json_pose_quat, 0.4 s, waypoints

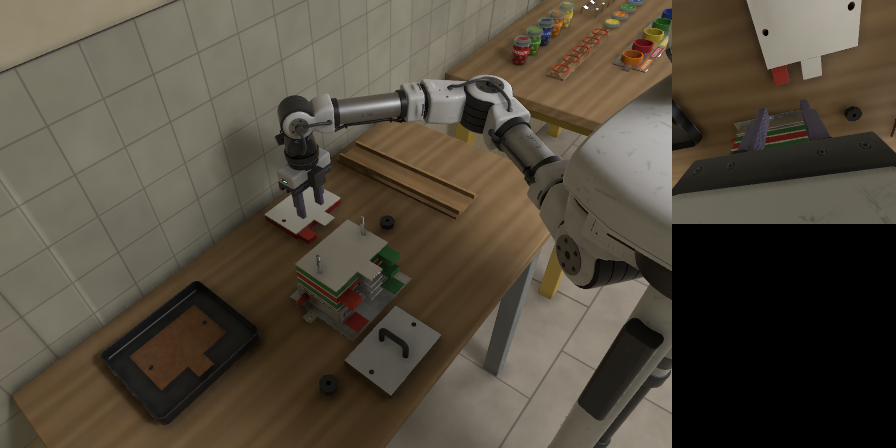R 763 185 119, -1 0 -100, 19 -98 0, 44. Base. Camera 53 582 856, 60 -39 -70, -60 -80 -7
{"arm": {"position": [0.763, 0.185, 0.119], "rotation": [0.001, 0.995, 0.096, -0.007], "gripper": 0.044}, "base": [0.000, 0.000, 0.000]}

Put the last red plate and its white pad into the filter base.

{"arm": {"position": [0.789, 0.191, 0.047], "rotation": [0.000, 0.995, 0.095, 0.003]}}
